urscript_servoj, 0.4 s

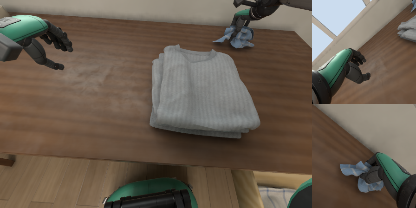R joints -61 135 54 47 108 -38 12, 744 -462 843, 6 -1 -100, 98 -19 6, 1, tips 16 35 124, 21 51 126, 4 50 126, -13 47 122, -27 49 109. L joints 39 55 -10 138 48 -76 30, 511 186 941, 33 -10 -94, -89 30 -34, 39, tips 15 -20 124, 21 -74 125, 4 -74 125, -12 -75 122, -28 -76 109. Torso joints 144. Base. Head -8 42. Camera 191 -12 1166, 54 -10 -84, -13 -99 4
servoj([-1.0684, 2.3623, 0.9429, 0.8207, 1.8776, -0.6710, 0.2084]) # right
rq_move(253) # right
set_thumb([0.016, 0.035, 0.124]) # right
set_index([0.021, 0.051, 0.126]) # right
set_middle([0.004, 0.050, 0.126]) # right
set_ring([-0.013, 0.047, 0.122]) # right
set_little([-0.027, 0.049, 0.109]) # right
servoj([0.6859, 0.9684, -0.1729, 2.4093, 0.8443, -1.3286, 0.5313]) # left
rq_move(151) # left
set_thumb([0.015, -0.020, 0.124]) # left
set_index([0.021, -0.074, 0.125]) # left
set_middle([0.004, -0.074, 0.125]) # left
set_ring([-0.012, -0.075, 0.122]) # left
set_little([-0.028, -0.076, 0.109]) # left
set_torso([0.144])
set_base([0.000, 0.000, 0.0000])
set_head([-0.1402, 0.7341])

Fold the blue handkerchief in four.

servoj([-0.9600, 2.3122, 0.9121, 0.9247, 1.8212, -0.6934, 0.2688]) # right
rq_move(255) # right
set_thumb([0.017, 0.053, 0.118]) # right
set_index([0.020, 0.039, 0.121]) # right
set_middle([0.004, 0.045, 0.123]) # right
set_ring([-0.013, 0.048, 0.122]) # right
set_little([-0.027, 0.050, 0.109]) # right
rq_move(150) # left
set_index([0.021, -0.075, 0.126]) # left
set_little([-0.028, -0.075, 0.109]) # left
